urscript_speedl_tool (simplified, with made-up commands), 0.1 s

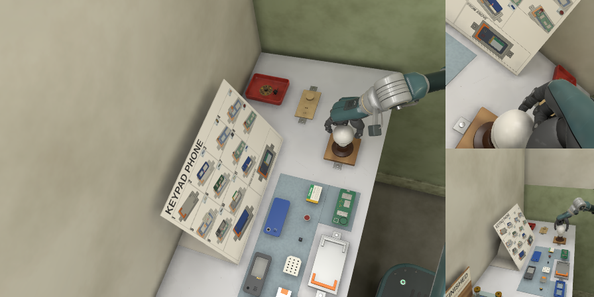R 131 1049 651, 0 100 0, -93 0 36, 41, tips 15 9 124, 15 84 125, 6 45 63, -10 42 56, -22 42 51. Base. Camera 1148, -18 84 51, 98 20 0

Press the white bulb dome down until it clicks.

speedl(in_tool([0.008, -0.003, 0.003, 0.00, 0.00, 0.00]), a=5)
rq_move(138)
set_thumb([-0.001, -0.021, 0.000])
set_index([0.000, 0.014, 0.000])
set_middle([0.000, 0.003, 0.013])
set_ring([0.000, 0.006, 0.013])
set_little([0.000, -0.006, 0.016])
set_base([0.000, 0.000, 0.00])
